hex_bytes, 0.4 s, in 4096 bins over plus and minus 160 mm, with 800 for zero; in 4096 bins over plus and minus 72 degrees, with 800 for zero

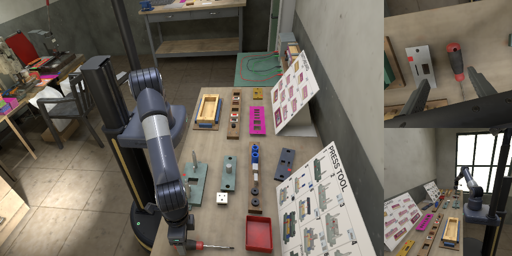R -114 739 376, 0 100 0, 5 0 100, 69. Base. Camera 1680, -7 62 78, 99 12 0

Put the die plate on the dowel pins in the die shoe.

7FE50E9E78067F58EE5E4800800800
